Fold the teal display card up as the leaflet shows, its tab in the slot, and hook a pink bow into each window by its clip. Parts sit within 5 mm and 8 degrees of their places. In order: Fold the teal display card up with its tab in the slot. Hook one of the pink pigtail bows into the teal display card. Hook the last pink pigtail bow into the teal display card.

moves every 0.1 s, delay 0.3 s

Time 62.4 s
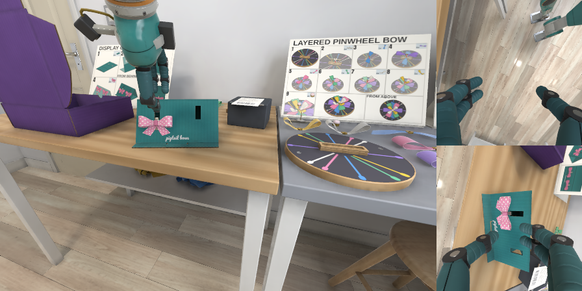C525 R472513339490582556496443582033t500474645i512524647m488524647e544440326 L421509271500600507508507401086t500552645i512450646m488450647e371445212 E476525

R541486534491506500500
R545492529491506500500
R548497525491506500500
R549499524491506500500e536501491
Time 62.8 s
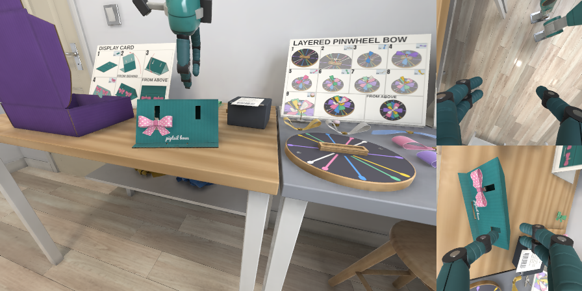C525 R488504354494590544504456590033t500474645i512524647m488524647e562436325 L421509271500600507508507401086t500552645i512450646m488450647e371445212 E476525

R550499524491506500500
R550499523492506500500
R551501523492506500500
R550502523492506500500
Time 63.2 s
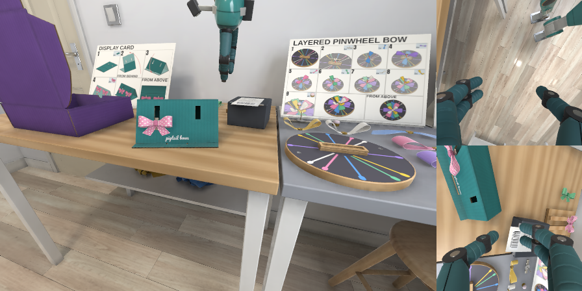C525 R508503364497595532513469594033t500474645i512524647m488524647e578437323 L421509271500600507508507401086t500552645i512450646m488450647e371445212 E476525

R550504523492505499500
R550506522493505499500
R550507522494505500500e511503495
R550507522494504500500
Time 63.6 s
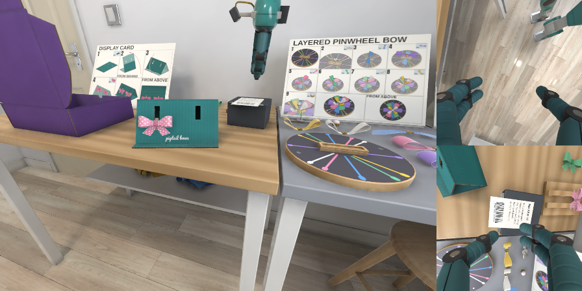C525 R530504374499598520521481596033t500474645i512524647m488524647e590440319 L421509271500600507508507401086t500552645i512450646m488450647e371445212 E476525

R550507523493504500500
R548508522493504500500
R539507518495504500500
R527505512497503500500
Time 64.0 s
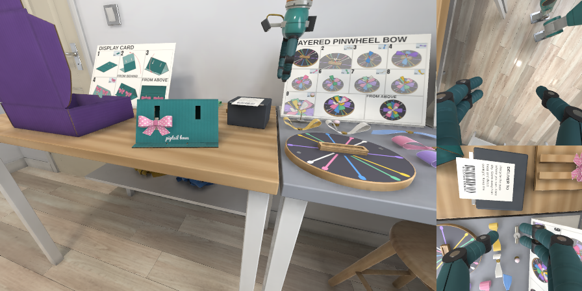C525 R552507383500600509527491596033t500474645i512524647m488524647e595442317 L421509271500600507508507401086t500552645i512450646m488450647e371445212 E476525

R514502506
hold
R500500500
hold
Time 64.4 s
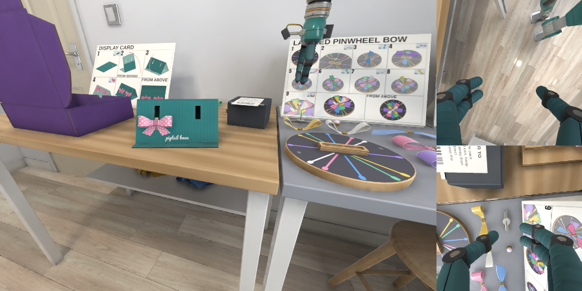C525 R567509390500600502532498595033t500474645i512524647m488524647e594446319 L421509271500600507508507401086t500552645i512450646m488450647e371445212 E476525

hold
B506502500
B517506500
B530510500
B542514500
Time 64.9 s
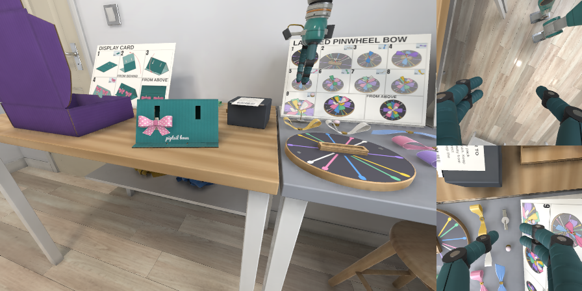C525 R567509390500600502532498595033t500474645i512524647m488524647e594446319 L421509271500600507508507401086t500552645i512450646m488450647e371445212 E476525

B550517501
B556519501
B559520500
B560520500
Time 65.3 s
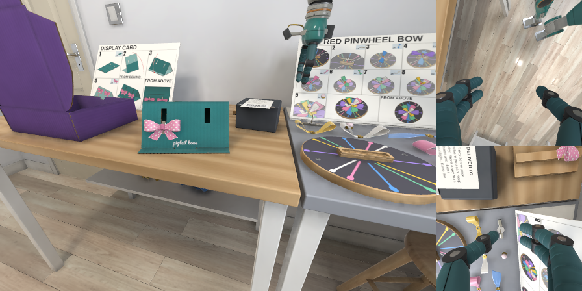C525 R567509390500600503532497595033t500474645i512524647m488524647e593446319 L421509271500600507508507401086t500552645i512450646m488450647e371445212 E476525

B557520500
B553518501
B545515501
B537512500
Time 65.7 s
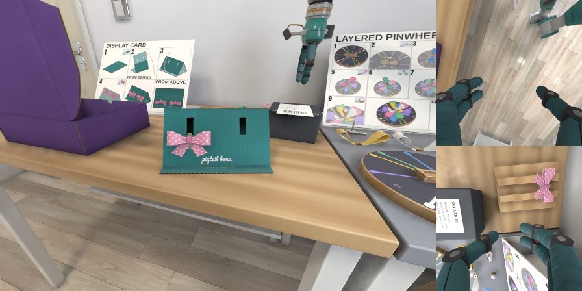C525 R567509390501600502532498595033t500474645i512524647m488524647e594446319 L421509271500600507508507401086t500552645i512450646m488450647e371445212 E476525

B525509500
B512505500
hold
hold
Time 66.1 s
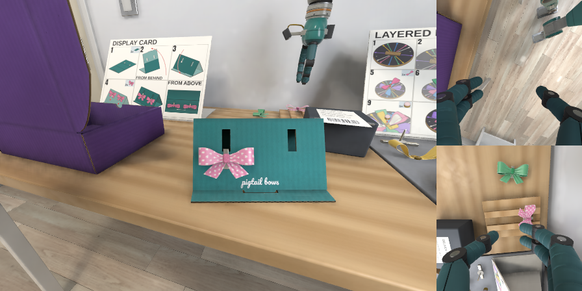C525 R568509390501600502532498595033t500474645i512524647m488524647e594446318 L421509271500600507508507401086t500552645i512450646m488450647e371445211 E476525

R501500499500500500500
R499501501
hold
hold
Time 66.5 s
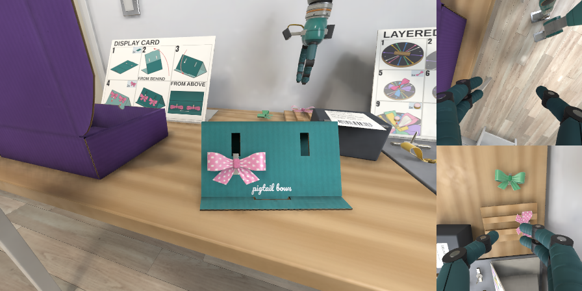C525 R568509390500600502532498595033t500474645i512524647m488524647e593446319 L421509271500600507508507401086t500552645i512450646m488450647e371445212 E476525

hold
hold
hold
R504507505
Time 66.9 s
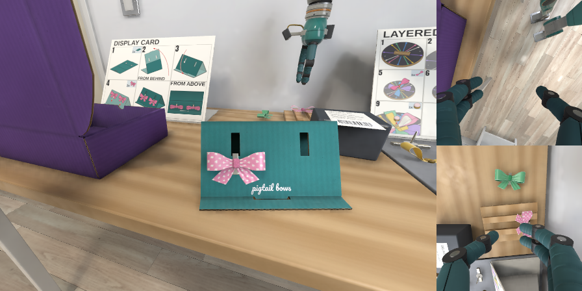C525 R567509390501600502532498595033t500474645i512524647m488524647e593446319 L421509271500600507508507401086t500552645i512450646m488450647e371445212 E476525

R510515511500499500500
R516526518500498500500
R520532523501498500500
R518535520
